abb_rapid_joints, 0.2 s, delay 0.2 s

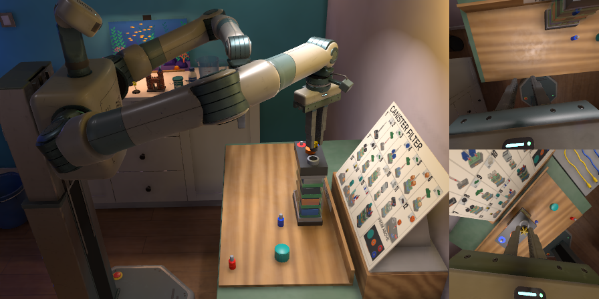R joints 113 16 -107 68 -66 88 105, 711 -88 1106, 0 0 -100, -83 -56 0, 21. L joints 105 39 -92 120 103 -91 -98, 506 159 1050, 0 0 -100, 3 -100 0, 37. Torso joints 695. Base. Camera 513 -1119 1720, -5 85 -52, 100 2 -5
T_ROB_R: MoveAbsJ [112.7,15.6,-107.4,68.3,-65.7,88.2,105.0], vmax, fine, tool0;
T_ROB_R: g_MoveTo 21.1;
T_ROB_L: MoveAbsJ [104.6,39.2,-91.9,119.6,103.2,-90.7,-97.9], vmax, fine, tool0;
T_ROB_L: g_MoveTo 36.9;
Set_torso [694.9];
Set_base [0.0,0.0,0.0];

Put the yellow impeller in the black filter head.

T_ROB_R: MoveAbsJ [111.9,16.0,-107.7,69.5,-66.3,87.0,105.5], vmax, fine, tool0;
T_ROB_R: g_MoveTo 18.2;
Set_base [0.1,0.0,0.0];
